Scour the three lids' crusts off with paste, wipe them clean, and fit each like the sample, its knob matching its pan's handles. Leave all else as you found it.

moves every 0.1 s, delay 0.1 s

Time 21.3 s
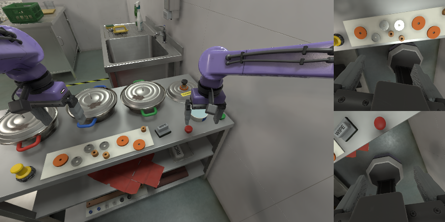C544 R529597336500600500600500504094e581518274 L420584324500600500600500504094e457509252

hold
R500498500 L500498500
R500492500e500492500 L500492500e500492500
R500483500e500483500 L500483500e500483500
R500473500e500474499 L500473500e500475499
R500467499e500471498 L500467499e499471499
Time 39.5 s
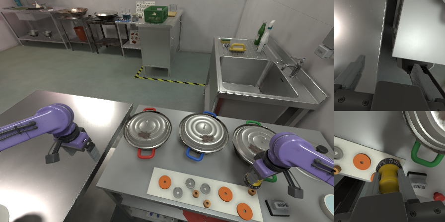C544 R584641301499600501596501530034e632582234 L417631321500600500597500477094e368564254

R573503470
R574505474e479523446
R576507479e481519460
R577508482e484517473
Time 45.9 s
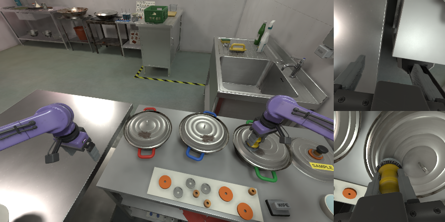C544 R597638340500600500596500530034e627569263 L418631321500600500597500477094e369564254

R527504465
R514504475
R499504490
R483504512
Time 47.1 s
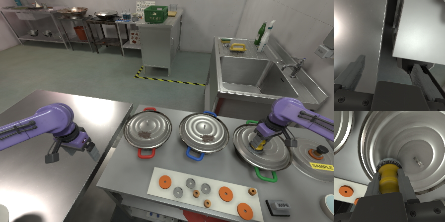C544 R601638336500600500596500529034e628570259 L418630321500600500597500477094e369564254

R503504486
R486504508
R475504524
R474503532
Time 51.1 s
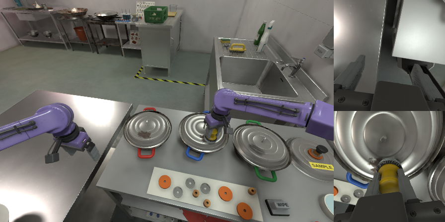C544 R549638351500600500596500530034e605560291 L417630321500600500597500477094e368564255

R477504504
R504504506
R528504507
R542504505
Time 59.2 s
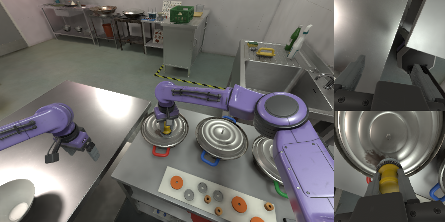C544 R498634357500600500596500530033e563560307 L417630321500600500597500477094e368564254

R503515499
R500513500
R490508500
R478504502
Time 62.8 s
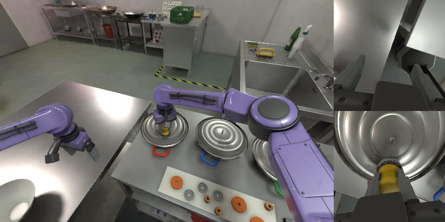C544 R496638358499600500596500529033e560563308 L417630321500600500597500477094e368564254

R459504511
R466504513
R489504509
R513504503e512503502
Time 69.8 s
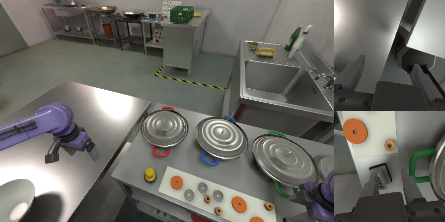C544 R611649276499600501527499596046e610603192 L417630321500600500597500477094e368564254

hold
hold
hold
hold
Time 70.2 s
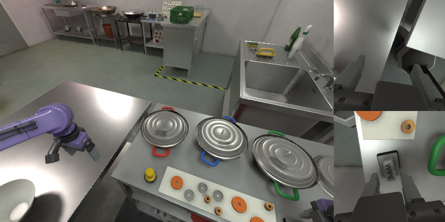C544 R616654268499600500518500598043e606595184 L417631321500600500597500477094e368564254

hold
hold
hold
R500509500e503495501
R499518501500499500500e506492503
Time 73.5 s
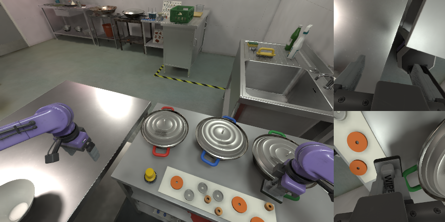C544 R593641295500600499563500578021e630576217 L417630321500600500597500477094e368564254

R434496543501524501500
R433496542501524500500
R433495541501524500500
R433495541501525500500
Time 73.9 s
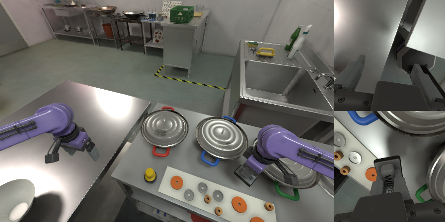C544 R573640309500600500581500559021e631577245 L417630321500600500597500477094e368564254

R433495541501525501500
R433495541501525501500
R434495542501524501500e456496572
R434495542500524500500e452496565
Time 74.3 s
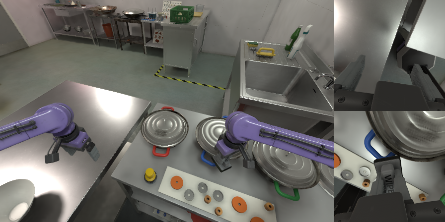C544 R553639321500600500593500536021e623577271 L417630321500600500597500477094e368564254

R434495542500524500500e447496559
R433495542501525501500e443494553
R434495542501525501500e438494548
R434495543501525501500e437494541
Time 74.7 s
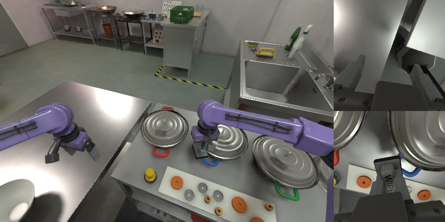C544 R532638334500600499599500511021e607575291 L417630321500600500597500477094e368564254

R436496544501524500500e433495536
R437497545501524500500e430495530
R443498543502522500500e434498523
R451499538502520500500e439501517
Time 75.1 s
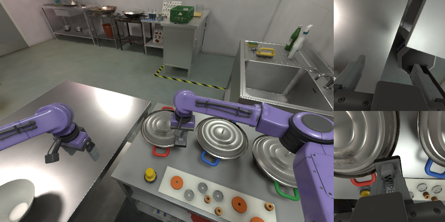C544 R512637347500600499599500485021e586573304 L417630321500600500597500477094e368563254

R467499527e459502509
R483500516501508501500e478501504
R495500507501503501500
hold
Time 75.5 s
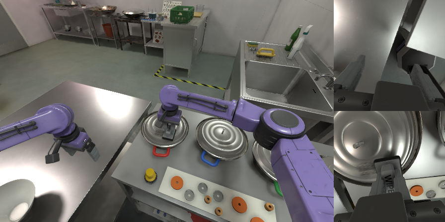C544 R501637355500600500596500470021e571574308 L418631321500600500597500477094e369564254

hold
hold
hold
R499505501
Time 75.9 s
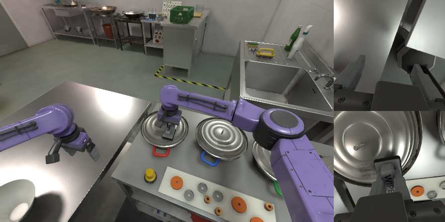C544 R501637356500600500595500470021e570574308 L417631321500600500597500477094e368564254

R499511501
R499514501
R497513501
R490508503
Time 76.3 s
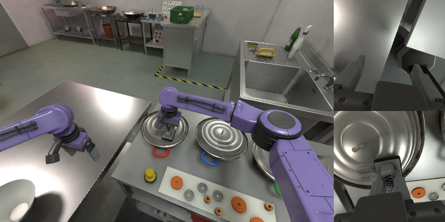C544 R501640356500600500595500470021e569575308 L417631321500600500597500477094e368564254

R479504507
R462504512e457509502
R449504516
R447504516
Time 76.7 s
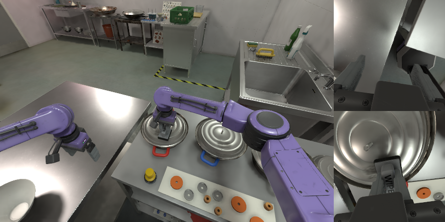C544 R494641359500600500595500470021e563576309 L417631321500600500597501477094e368564255

R456504513
R480504505
R506504498
R533504491e544497505
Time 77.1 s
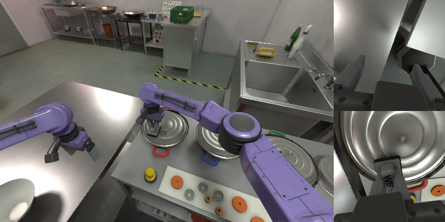C544 R483640362500600500595500470021e546577308 L418630321500600500597500477094e369564254

R550504486e563497505
R553504484e565497502
R545504486e551499499
R521504494
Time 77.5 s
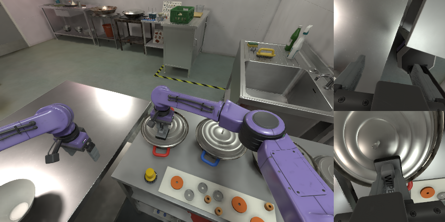C544 R495640358499600500595501470021e560576309 L417631321500600500597500477094e368564254

R495504502
R469504510
R451504516e442508499
R448504516
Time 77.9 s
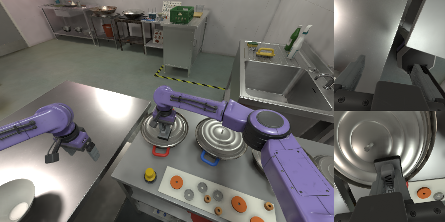C544 R494640359500600500595500470021e563576309 L417630321500600500597500477094e368564255

R457504513
R480504505
R506504498
R533504490e544498505
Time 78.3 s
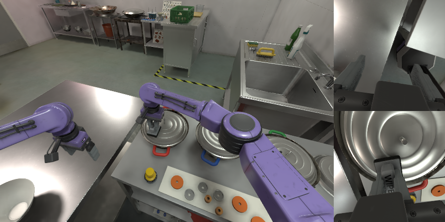C544 R483639362500600500595500470021e546577308 L418630321500600500597500477094e369564254

R550504486e563496505
R553504485e564496502
R545504487e551498499
R521504494
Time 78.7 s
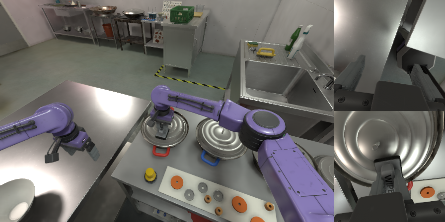C544 R495640358499600500595501470021e560576309 L417630321500600500597500477094e368564254

R495504501
R469504510
R451504515e442507499
R448504516e436509496
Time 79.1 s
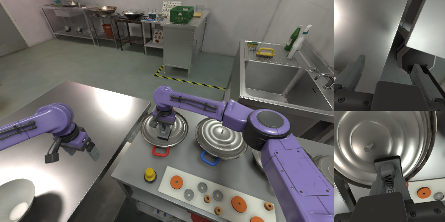C544 R494640359500600500595500470021e563575309 L417630321500600500597500477094e368564255

R456502513e442509494
R478491507
R501479500500499500500
R529477494500497500500
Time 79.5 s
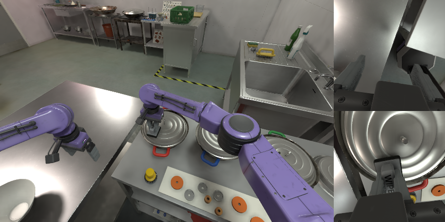C544 R482640362500600500595500470021e546578308 L418631321500600500597500477094e369564254

R550483488500495500500e562489505
R564493483500494500500e574494502
R569499482500494500500e578497495
R570501482499494500500e575498489
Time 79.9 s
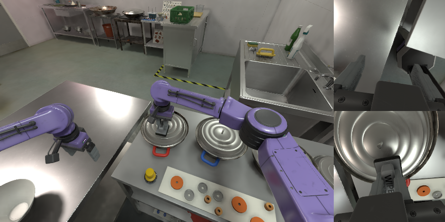C544 R496634359500600501597501475021e560574309 L417631321500600500597500477094e368564254

R570503481499495500500e571500484
R571502481499494499500e566500480
R571503481499494499500e564503475
R571503481499494499500e561504471
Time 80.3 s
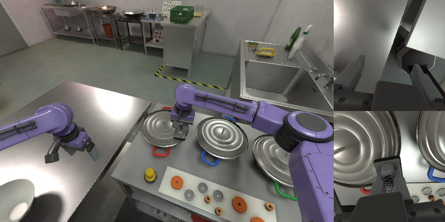C544 R517635353499600501598501481021e583573305 L417630321500600500597500477094e368564254

R571503482499494500500
R570503482499494500500
R569503482499494500500e550504462
R564502483499495499500
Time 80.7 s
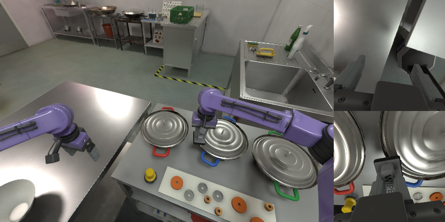C544 R539637348499600501599501487021e602575295 L417631321500600500597500477094e368564254

R556502485499496499500
R538501490500497499500
hold
hold
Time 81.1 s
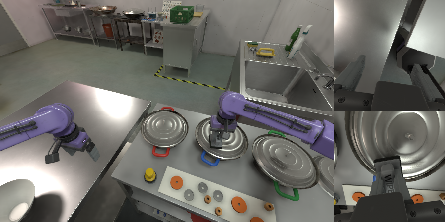C544 R555637344500600500600500491021e614575284 L417631321500600500597500477094e368564254

hold
R501500500
hold
R501503500 L509502498
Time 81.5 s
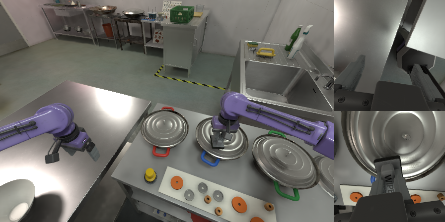C544 R556637343500600500600500492021e615575283 L417631321500600500597500477094e368564254

R500509501 L525505496
R499513501 L543510494500500500495
R500514501 L558513492
R506511500 L567515491e525484543
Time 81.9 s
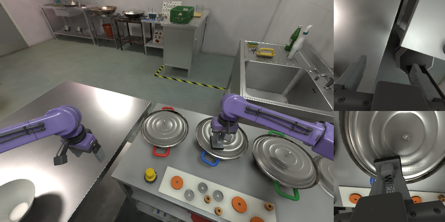C544 R556639344500600500600500492021e615576283 L425632320500600500597500478089e370562257

R516506499 L571516489e532484548
R532505498 L573516489500500499495e537487550
R549505497 L573516489e542488550
R556505496 L574516490e549491550
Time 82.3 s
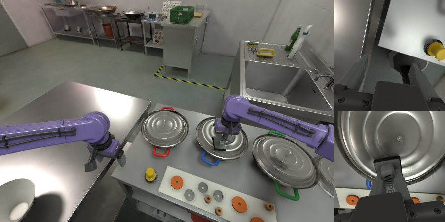C544 R561640343500600500600500492021e617577282 L447637317499600500597501478084e379556272

R554505496 L574516490e553494548
R535505497 L574516490500500499495e557497545
R509505499 L574516490e562501542
R481505502 L574517490e563502537
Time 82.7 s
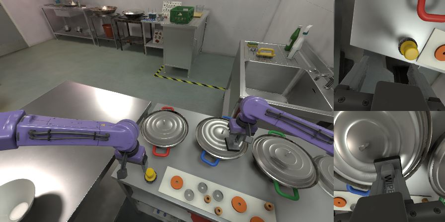C544 R575640342500600500600500492021e622577274 L469642314499600500597501478079e395554287

R458505504500500500500 L574517490e566506533
R447505505 L572519490500500499495e567510528
R448505504 L569524491e567516523
R466504502 L563529492e562521518
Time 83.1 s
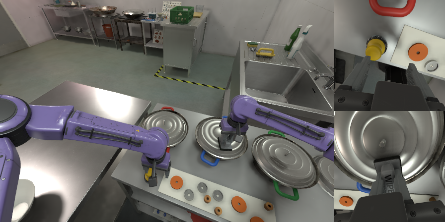C544 R564641343500600500600500492021e619577279 L491648310499600500597501478074e415555298

R492505500 L554534493e556524513
R521505498 L540530495e541523509
R544505496e519504474 L524520497
R555505495 L511509499501500499497
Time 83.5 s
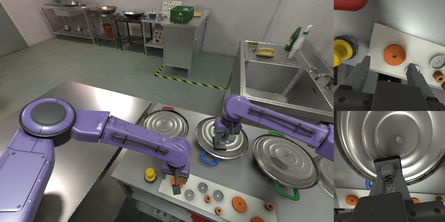C544 R562640343500600500600500492021e616577282 L508657308499600499597500478074e434561303

R553505495 L504503501501500500497
R534505497
R509505500
R481505502
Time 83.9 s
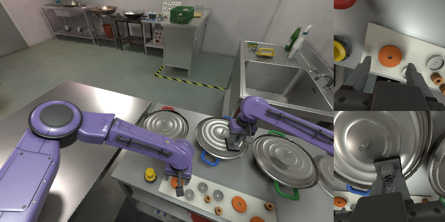C544 R575640342500600500600500492021e622577274 L509658308500600500597500478071e436563304

R458505504
R447504504e480503528
R448504504
hold
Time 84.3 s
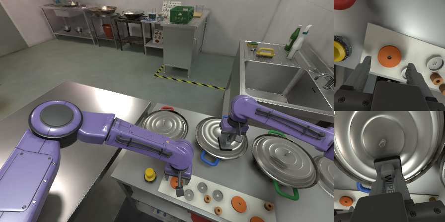C544 R564640343500600500600500492021e619576278 L509659308499600500597501478071e436563304

R492504500
R521504498
R544505496 L501500500
R555504496
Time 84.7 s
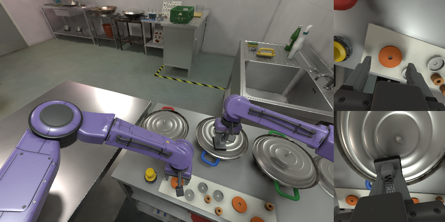C544 R562640343500600500600500492021e617577282 L509659308500600500597500478071e436563304

R553505496
R543498496500502500500
R533486495500505500500
R530480492500514500500
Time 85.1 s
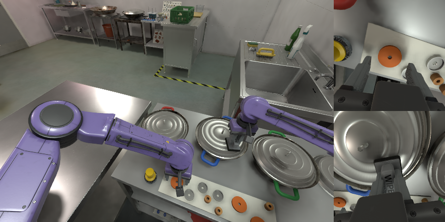C544 R576640342500600500600500491021e622576273 L509658308500600500597500478071e436563304

R534480487500525500500
R541489482500535500500
R548497480500541500500
R552502480499543500500
